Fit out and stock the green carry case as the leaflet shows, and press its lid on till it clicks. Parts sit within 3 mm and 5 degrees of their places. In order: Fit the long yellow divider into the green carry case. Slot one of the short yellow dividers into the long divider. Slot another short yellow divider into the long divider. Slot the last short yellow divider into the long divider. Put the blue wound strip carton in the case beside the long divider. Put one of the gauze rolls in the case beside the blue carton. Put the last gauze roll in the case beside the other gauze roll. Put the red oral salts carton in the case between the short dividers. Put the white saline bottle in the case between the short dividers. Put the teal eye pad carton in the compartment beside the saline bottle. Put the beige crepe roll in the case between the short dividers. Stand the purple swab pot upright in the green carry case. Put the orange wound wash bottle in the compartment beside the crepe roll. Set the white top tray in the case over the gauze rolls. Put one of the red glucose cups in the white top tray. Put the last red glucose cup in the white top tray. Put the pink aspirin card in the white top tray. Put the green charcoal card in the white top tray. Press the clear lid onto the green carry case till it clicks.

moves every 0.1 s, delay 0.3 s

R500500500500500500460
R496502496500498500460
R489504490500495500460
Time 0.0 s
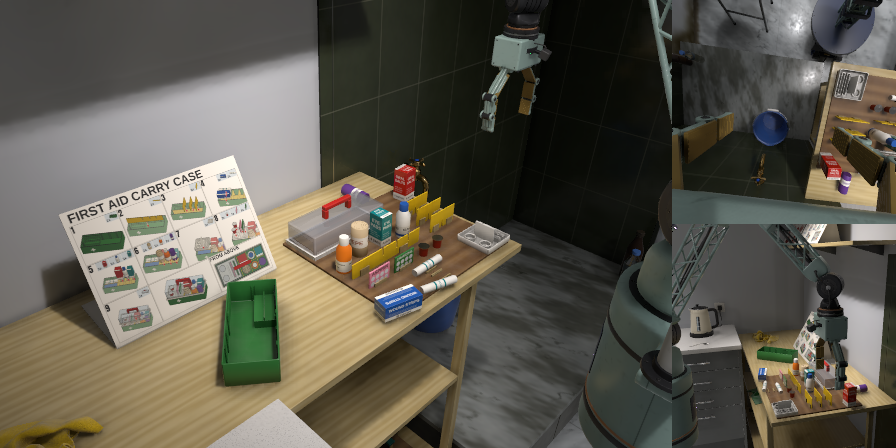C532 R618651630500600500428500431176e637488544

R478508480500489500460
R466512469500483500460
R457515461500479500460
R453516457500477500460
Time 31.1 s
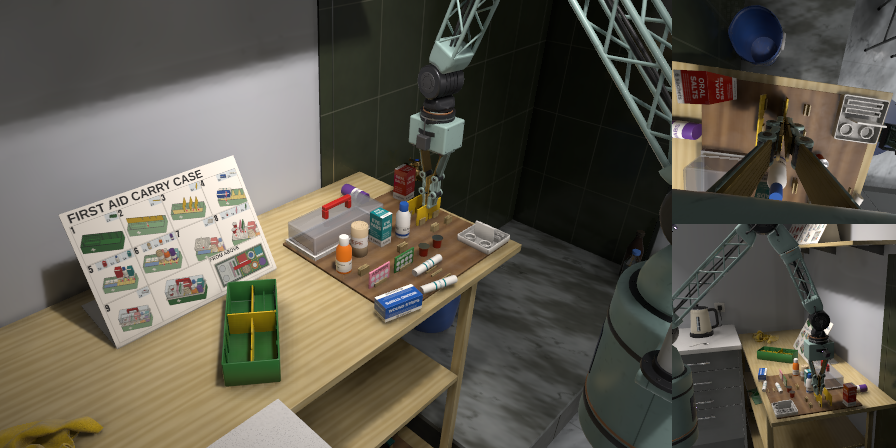C532 R563695596500600500569500428002e594507549

R494444493499501500500
R487447485499502500500
R476461473499504499500
R466475461499505499500
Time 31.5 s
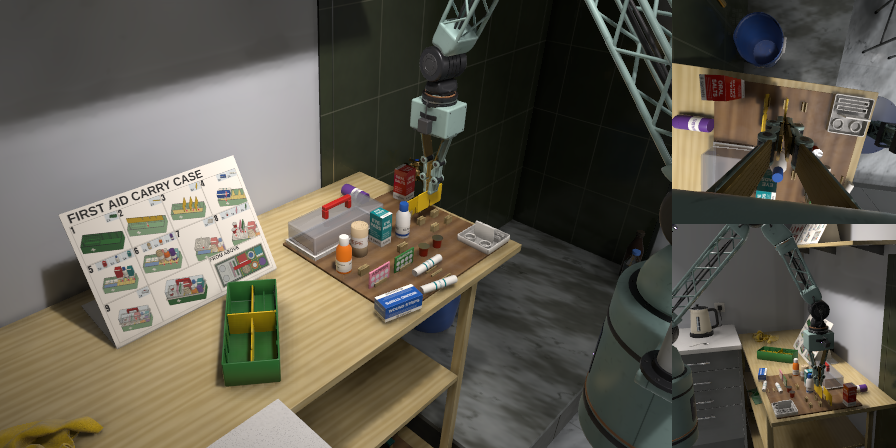C532 R563680596500600501569501428002e599498541

R459490454499506499500
R458497451499507500500
R457501450498507501500
R458501450498507501500
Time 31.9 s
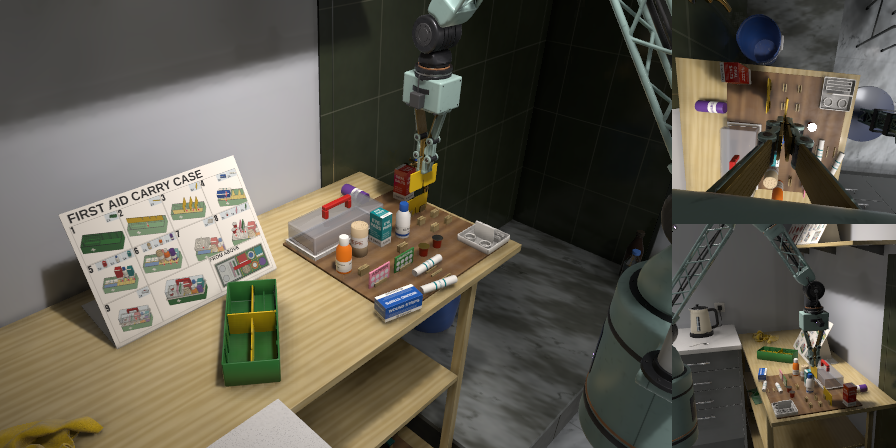C532 R554663585500600501565501424002e600487525

R458500451498507502500
R457501450498507502500
R457501450498507502500
R457501450498506501500
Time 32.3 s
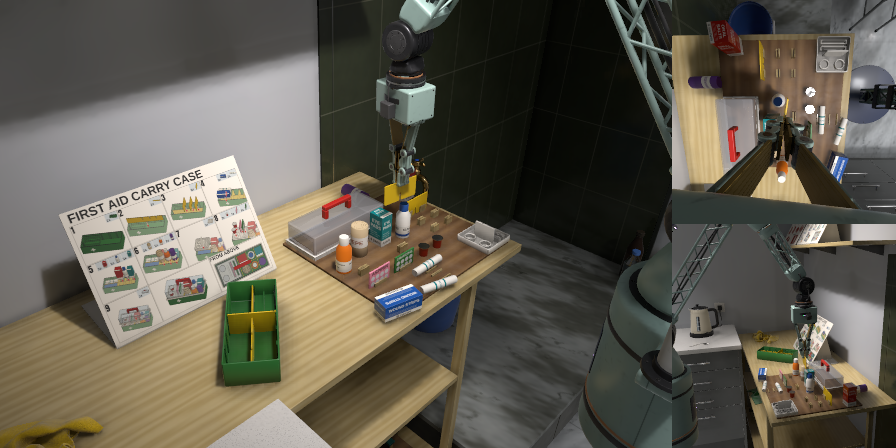C532 R536662564502600502556501417002e590486513

R458500450498506501500
R458501451498507502500
R458501450498507502500
R457501450498507502500
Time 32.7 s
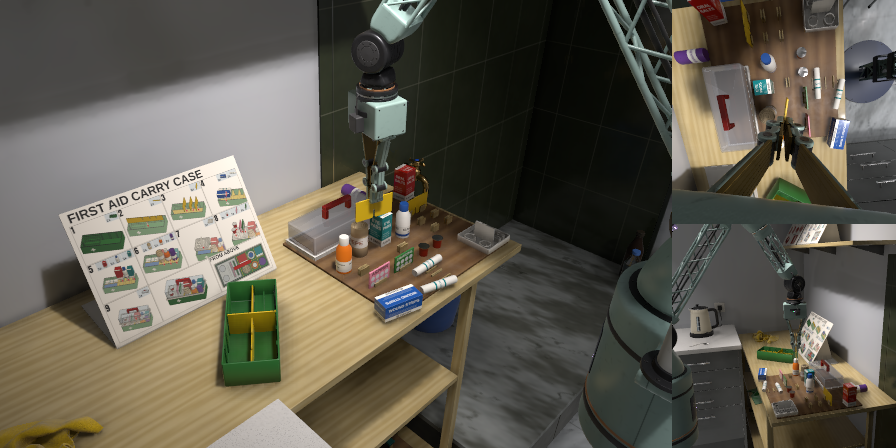C532 R519662543501600502548501412002e580486501

R457501450498507501500
R457501450498507501500
R457501450498507502500
R457501450498507502500
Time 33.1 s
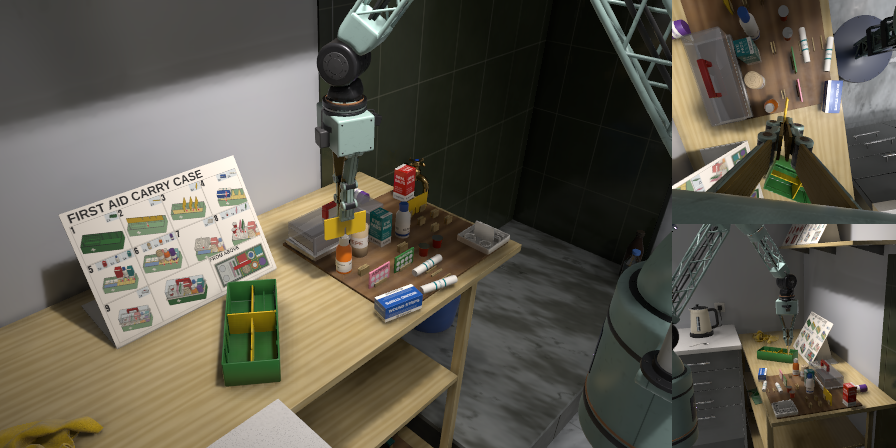C532 R501662522501600502538501408002e571488489

R458502450498506502500
R457501450498506502500
R458501450498507502500
R458503451498507501500
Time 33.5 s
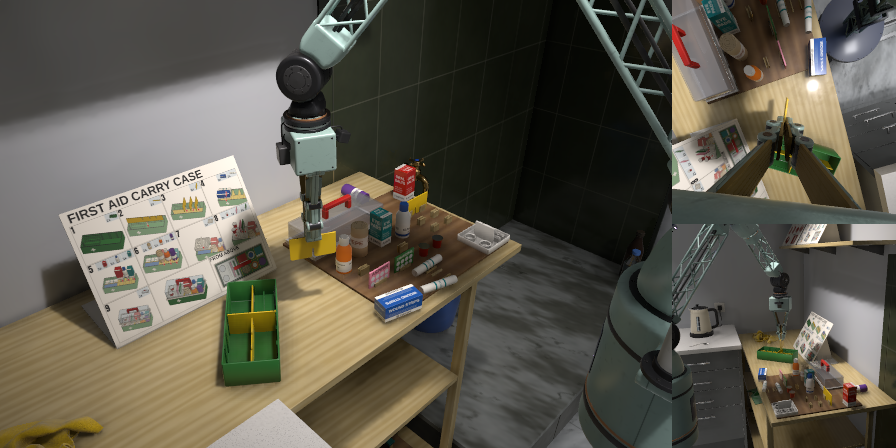C532 R484662501501600502528501404002e561492478

R461512454499506501500
R466520460499506502500
R476529472
R487531485498502502500
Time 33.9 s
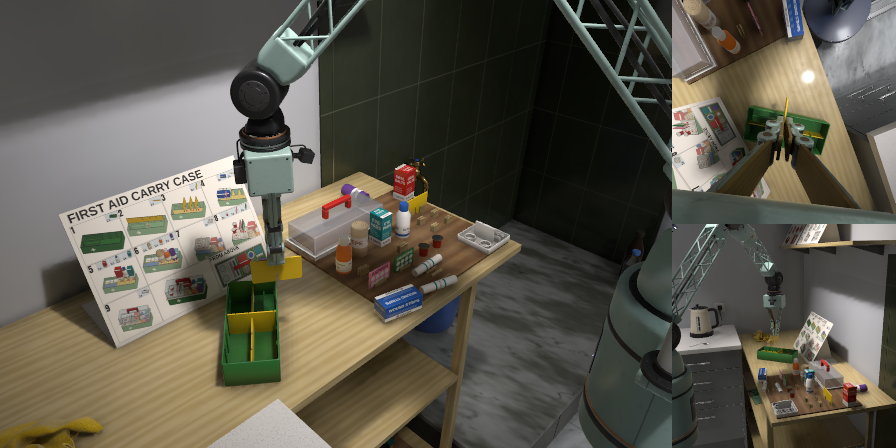C532 R466662479501600501518501402002e551498466

R495526495
R499517499
R500510500
R500506500
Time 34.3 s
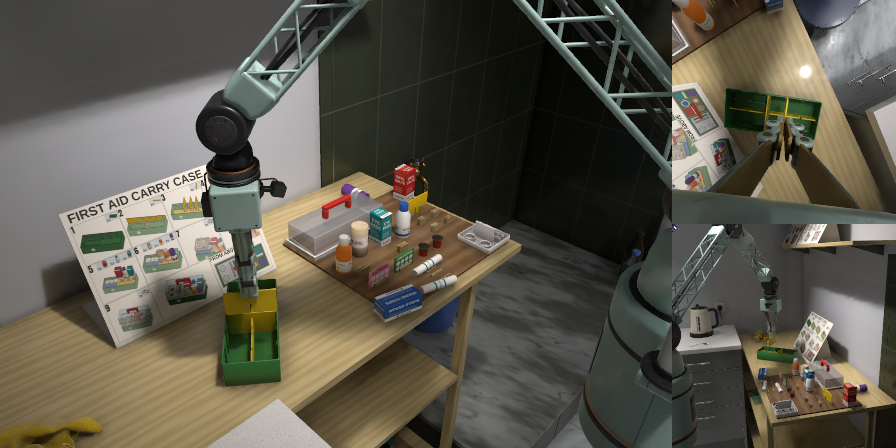C532 R456673467502600501512501401002e541508460

R500503500
hold
R500501500
hold
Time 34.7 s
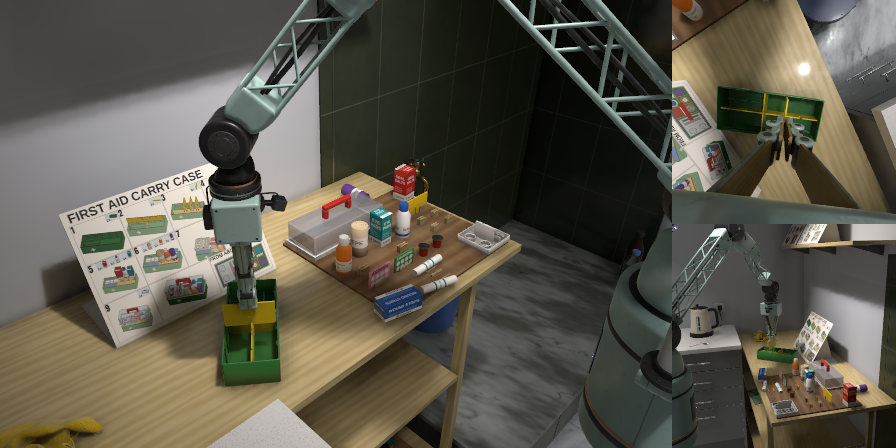C532 R455678466500600500512500401002e539510460

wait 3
R500506500
R500513500
R500519500
R501522500
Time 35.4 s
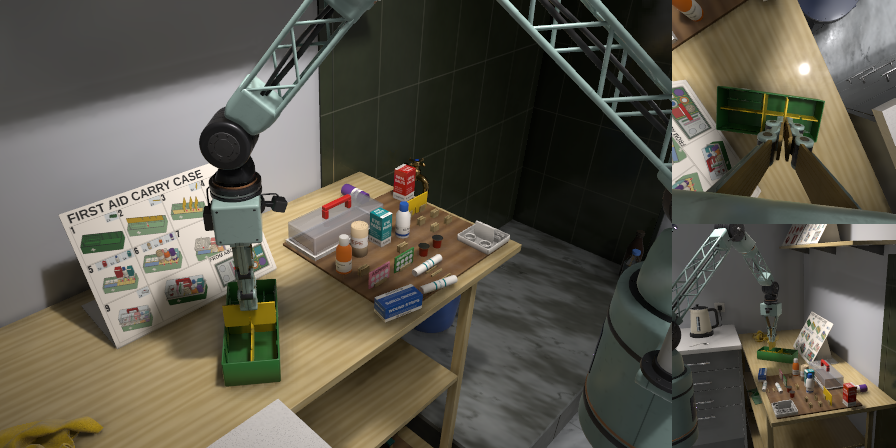C532 R455678466500600500512500401002e539510460

R500525500
R500527500
R500522500
R500515500
